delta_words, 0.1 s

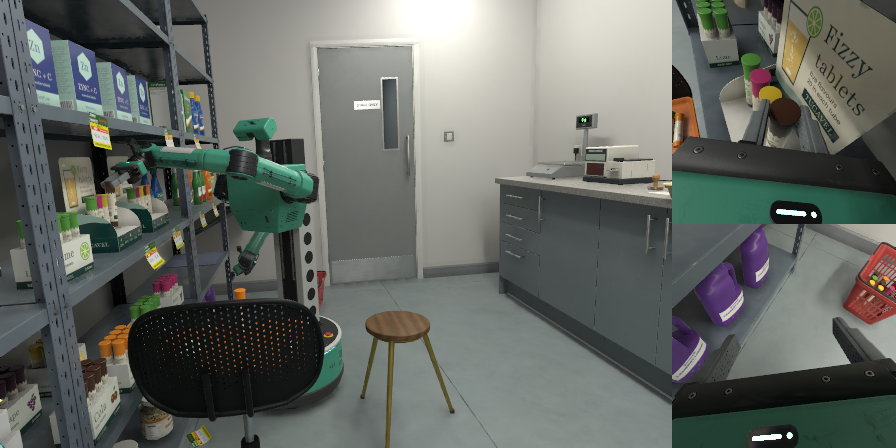R -556 638 2294, -34 57 75, 77 -29 57, 110. L -761 70 1432, -34 42 -84, -92 1 38, 33. Base. Camera 1170, -1 17 99, 100 5 0

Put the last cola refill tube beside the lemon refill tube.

R right 0 L left 6 down 2 near 10 tipaway 3 tipright 1 close 5 B500500500
